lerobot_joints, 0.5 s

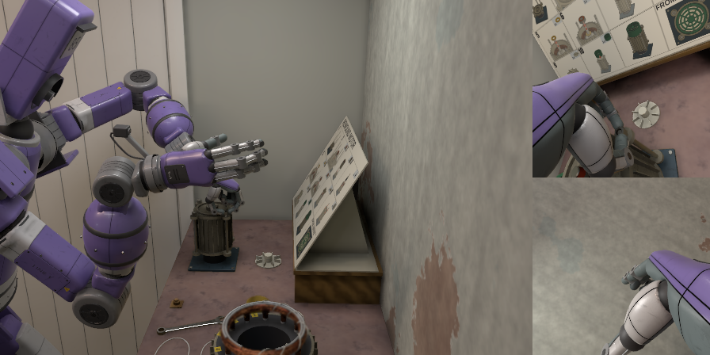R joints 60 -3 15 136 8 -70 79, 545 -237 490, 83 53 18, 52 -85 10, 96, tips 15 -12 123, 21 106 124, 4 106 125, -13 107 122. L joints 136 46 -124 119 55 -69 100, 517 182 162, 0 1 -100, -95 -30 0, 2, tips 17 -34 106, 18 -57 108, 6 -44 67, -10 -41 59. Torso joints 449. Base. Camera 525 -1099 747, 7 93 -35, 100 -8 0
{"right_j1.pos": 59.5, "right_j2.pos": -2.8, "right_j3.pos": 14.9, "right_j4.pos": 135.7, "right_j5.pos": 7.8, "right_j6.pos": -69.8, "right_j7.pos": 79.3, "right_grip.pos": 100, "right_thumb_x.pos": 15.0, "right_thumb_y.pos": -12.1, "right_thumb_z.pos": 123.1, "right_index_x.pos": 21.1, "right_index_y.pos": 105.7, "right_index_z.pos": 124.2, "right_middle_x.pos": 4.0, "right_middle_y.pos": 106.3, "right_middle_z.pos": 125.3, "right_ring_x.pos": -12.5, "right_ring_y.pos": 106.7, "right_ring_z.pos": 121.6, "left_j1.pos": 135.6, "left_j2.pos": 45.6, "left_j3.pos": -124.1, "left_j4.pos": 118.8, "left_j5.pos": 55.0, "left_j6.pos": -69.4, "left_j7.pos": 100.5, "left_grip.pos": 2, "left_thumb_x.pos": 17.4, "left_thumb_y.pos": -33.6, "left_thumb_z.pos": 106.5, "left_index_x.pos": 18.5, "left_index_y.pos": -56.6, "left_index_z.pos": 108.0, "left_middle_x.pos": 6.4, "left_middle_y.pos": -43.6, "left_middle_z.pos": 67.0, "left_ring_x.pos": -9.8, "left_ring_y.pos": -41.0, "left_ring_z.pos": 58.7, "t1.pos": 449.5, "forward.pos": 0.0, "left.pos": 0.0, "turn_left.pos": 0.0}

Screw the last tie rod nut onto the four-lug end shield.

{"right_j1.pos": 59.9, "right_j2.pos": -2.7, "right_j3.pos": 14.9, "right_j4.pos": 135.8, "right_j5.pos": 7.7, "right_j6.pos": -70.1, "right_j7.pos": 79.4, "right_grip.pos": 100, "right_thumb_x.pos": 14.9, "right_thumb_y.pos": -12.0, "right_thumb_z.pos": 123.1, "right_index_x.pos": 21.1, "right_index_y.pos": 105.6, "right_index_z.pos": 124.2, "right_middle_x.pos": 3.9, "right_middle_y.pos": 106.3, "right_middle_z.pos": 125.3, "right_ring_x.pos": -12.6, "right_ring_y.pos": 106.7, "right_ring_z.pos": 121.6, "left_j1.pos": 136.4, "left_j2.pos": 56.7, "left_j3.pos": -125.1, "left_j4.pos": 111.8, "left_j5.pos": 78.0, "left_j6.pos": -36.7, "left_j7.pos": 28.1, "left_grip.pos": 0, "left_thumb_x.pos": 18.5, "left_thumb_y.pos": -39.6, "left_thumb_z.pos": 103.2, "left_index_x.pos": 19.8, "left_index_y.pos": -49.5, "left_index_z.pos": 104.3, "left_middle_x.pos": 6.4, "left_middle_y.pos": -44.6, "left_middle_z.pos": 63.2, "left_ring_x.pos": -9.8, "left_ring_y.pos": -42.8, "left_ring_z.pos": 55.4, "t1.pos": 448.1, "forward.pos": 0.0, "left.pos": 0.0, "turn_left.pos": 0.0}
